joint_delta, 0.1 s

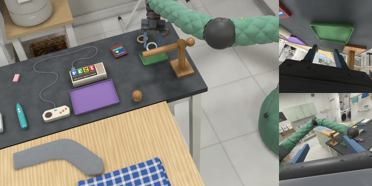R joints 59 31 -26 119 -70 59 -14, 639 -15 340, -4 100 -7, 100 4 -5, 110. L joints 115 41 -123 96 -100 112 -29, 811 398 73, -10 73 -67, -97 -22 -10, 54. Torso joints 519. Camera 327 1766 1384, 26 -61 -75, -95 -29 -10

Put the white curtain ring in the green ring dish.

L498495482517476499445495
